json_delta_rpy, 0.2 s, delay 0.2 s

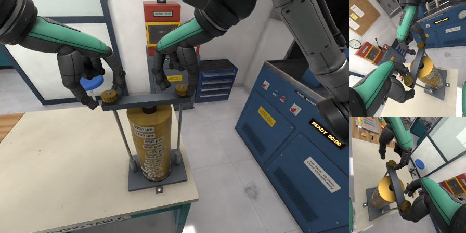R 412 -70 1139, -1 -1 -100, 72 69 -1, 45, tips 6 11 124, 24 71 125, 7 71 125, -10 40 66, -21 39 60. L 392 72 1145, 0 -2 -100, -71 70 -2, 41, tips 14 -22 124, 23 -77 126, 5 -78 127, -10 -40 66, -21 -39 60. Base. Camera 141 -17 1310, 71 -15 -68, -18 -98 2

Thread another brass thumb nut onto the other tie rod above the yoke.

{"right": {"position": {"x": 0.2, "y": -22.2, "z": 0.1}, "grip": 0.35, "thumb": {"thumb_x": -3.8, "thumb_y": -1.8, "thumb_z": 0.6}}, "left": {"position": {"x": 25.9, "y": -0.1, "z": 0.2}, "grip": 0.36, "index": {"index_x": -1.1, "index_y": -2.9, "index_z": 0.5}, "middle": {"middle_x": -0.1, "middle_y": 0.1, "middle_z": -1.0}}, "base": {"forward": -0.7, "left": 0.7, "turn_left": 0.0}}
